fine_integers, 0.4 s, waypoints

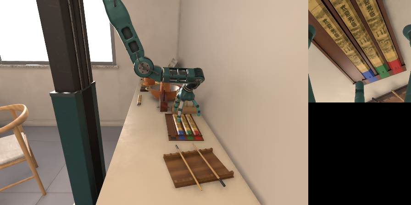R 435 106 73, 1 0 -100, 54 -84 0, 148, tips 0 -84 152, 72 41 152, -72 42 152. Base. Camera 292 -753 460, -3 94 -35, 100 4 1
43468,10647,7348,30120,8817,69,14780,0,-8368,15233,7176,4143,15244,-7239,4179,15233,0,0,0

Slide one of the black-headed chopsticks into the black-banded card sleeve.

43461,10648,7369,30120,8818,66,14780,0,-8437,15208,7255,4223,15207,-7343,4216,15197,426,2,96
